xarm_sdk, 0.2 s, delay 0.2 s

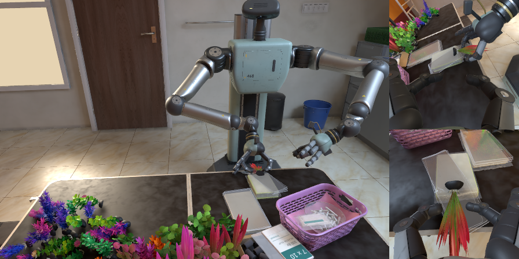R 550 -103 20, 79 -1 -62, 0 -100 2, 41, tips 0 -30 129, 23 103 129, 0 29 131, -23 99 133. L 580 34 108, 5 -87 -48, -91 16 -38, 41, tips 0 30 129, 23 -102 129, 0 -28 131, -23 -102 129. Camera 1494 -404 673, -91 3 -42, 5 100 -3
right.set_servo_cartesian([549.7, -103.3, 20.0, 178.4, -51.9, 1.4])
right.set_gripper_position(278)
right.move_thumb(0.0, -30.2, 128.8)
right.move_index(23.0, 102.6, 129.0)
right.move_middle(0.0, 28.7, 130.9)
right.move_ring(-23.0, 98.8, 132.7)
left.set_servo_cartesian([579.7, 34.1, 108.0, -141.9, -52.1, -131.8])
left.set_gripper_position(273)
left.move_thumb(0.0, 30.2, 129.3)
left.move_index(23.0, -102.4, 129.2)
left.move_middle(0.0, -28.0, 130.6)
left.move_ring(-23.0, -102.4, 129.1)

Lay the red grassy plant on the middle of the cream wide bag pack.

right.set_servo_cartesian([550.6, -104.6, 18.3, 178.4, -51.8, 1.4])
right.move_thumb(0.0, -30.5, 128.9)
right.move_index(23.0, 102.5, 129.4)
right.move_middle(0.0, 28.8, 130.8)
right.move_ring(-23.0, 103.7, 127.6)
left.set_servo_cartesian([579.7, 34.1, 108.0, -142.0, -52.1, -131.8])
left.set_gripper_position(275)
left.move_thumb(0.0, 30.1, 129.3)
left.move_index(23.0, -103.0, 129.6)
left.move_middle(0.0, -28.3, 130.7)
left.move_ring(-23.0, -103.0, 129.6)
